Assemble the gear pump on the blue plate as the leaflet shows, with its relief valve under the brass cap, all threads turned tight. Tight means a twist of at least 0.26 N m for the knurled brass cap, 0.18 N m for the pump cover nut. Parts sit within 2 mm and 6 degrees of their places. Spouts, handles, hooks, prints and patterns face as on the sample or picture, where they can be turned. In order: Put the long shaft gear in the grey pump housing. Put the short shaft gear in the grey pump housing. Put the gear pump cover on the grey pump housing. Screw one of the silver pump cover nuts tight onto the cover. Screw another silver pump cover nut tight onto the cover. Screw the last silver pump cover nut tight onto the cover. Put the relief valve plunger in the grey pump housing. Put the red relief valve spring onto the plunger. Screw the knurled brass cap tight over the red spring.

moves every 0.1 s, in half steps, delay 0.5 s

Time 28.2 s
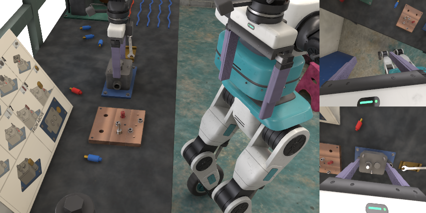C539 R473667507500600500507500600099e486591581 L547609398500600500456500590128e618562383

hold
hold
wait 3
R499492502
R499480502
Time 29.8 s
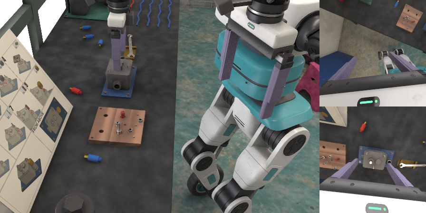C539 R474655502500600500504500600101e486585576 L547609398500600500456500590128e618561383

R518512405498488501500e505504412
R520512406498486499500e510510410
R520512406498486499500
R517516407499488502500
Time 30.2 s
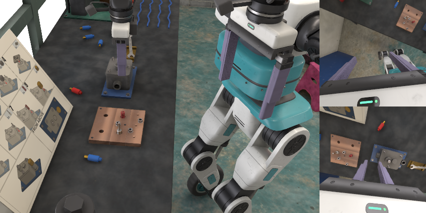C539 R478656482500600501494499600026e484585556 L547609398500600500456500590128e618561383

R517520409499488502500
R515526423498488501500
R510530442498490501500
R505528468498494501500
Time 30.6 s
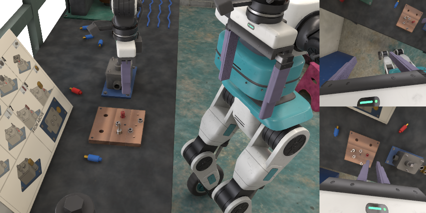C539 R483659461501600501484499599026e486587535 L547609398500600500456500590128e618561383

R502522486
R499512496498498499500
hold
R499500502500500500500
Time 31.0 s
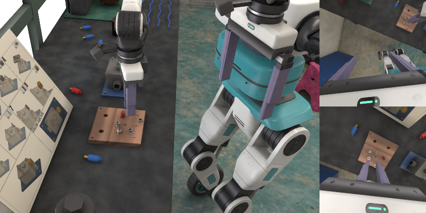C539 R486665444500600501475499597026e492592518 L547609398500600500456500590128e618561383

hold
hold
hold
R500510500
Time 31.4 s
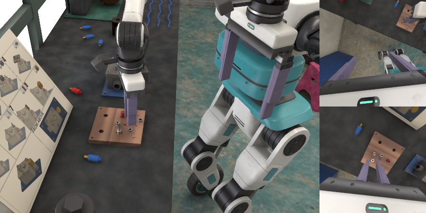C539 R487668442500600500474500596026e493594517 L547609398500600500456500590128e618561383

R501524498
R501536498
R500540500
R500534500
R500522500
R500510500
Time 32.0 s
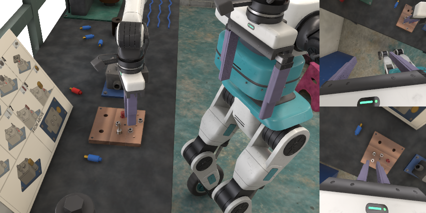C539 R486669442500600500474500597026e493595517 L547609398500600500456500590128e618561383

hold
hold
R500500500500500500474
hold
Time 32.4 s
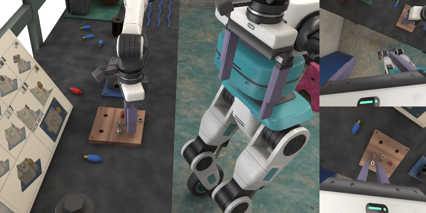C539 R487677442500600500474500597026e493599516 L547609398500600500456500590128e618561383

hold
hold
hold
hold
hold
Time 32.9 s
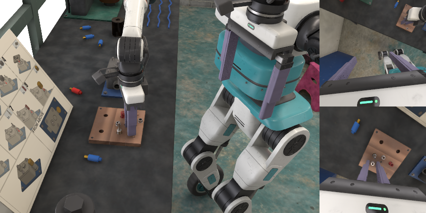C539 R487678442500600500474500597026e493599516 L547609398500600500456500590128e618561383

hold
R500490500
R500478500500498500500
R499460502500490500500
R498444506500482500500
R498430522500474500500
R497424541500468500500
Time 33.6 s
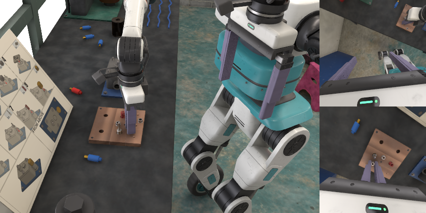C539 R487678442500600500474500597012e493598516 L547609398500600500456500590128e618561383

R495434563500466500500
R494452581502466499500e476466579
R494470592502466499500
R492482595502464499500
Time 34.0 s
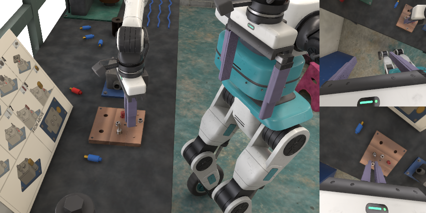C539 R486667443500600500464500593012e492592519 L547609398500600500456500590128e618561383

R492488597502464499500
R491488599502466499500
R494488598501466498500
R494490598502466499500
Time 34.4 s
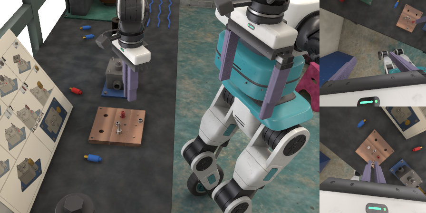C539 R485654458499600499441500581012e486585537 L547609398500600500456500590128e618562383

R492494597502466501500e510502594
R491500593502466501500e515504589
R493516579502472499500
R494530559502476499500
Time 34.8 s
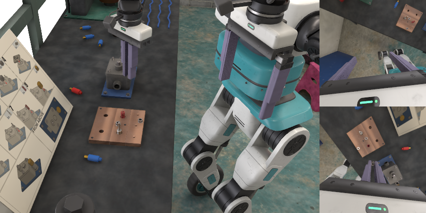C539 R483651480500600499422500562012e483585558 L547609398500600500456500590128e618562383

R497530532502482501500
R501524511500490500500
R499512502
hold
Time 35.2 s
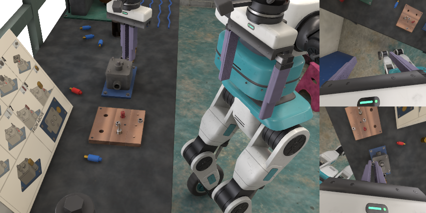C539 R482650501499600499408500540012e486587578 L547609398500600500456500590128e618562383

hold
hold
R501506498
R501514498
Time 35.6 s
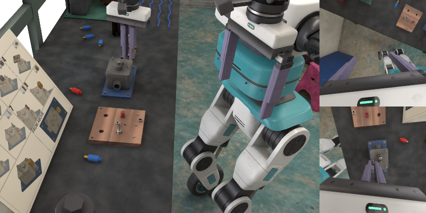C539 R481656507500600500404500529012e487590582 L547609398500600500456500590128e618562383

R500520500
R500520500
R500518500
R500514500
R500512500
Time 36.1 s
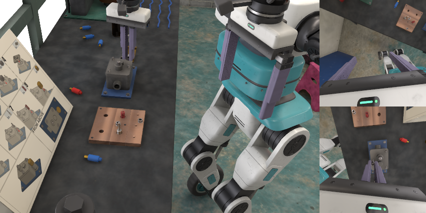C539 R481657507500600500404500529012e487591582 L547609398500600500456500590128e618562383

R500510500
R500506500
hold
hold
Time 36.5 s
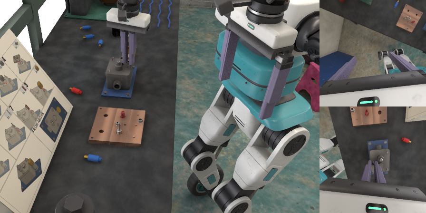C539 R481661507500600500404500529012e486593582 L547609398500600500456500590128e618562383

R500506500500546500500
R500506500500592500500e501492498
R500506500500608500500
R500504500500610500500
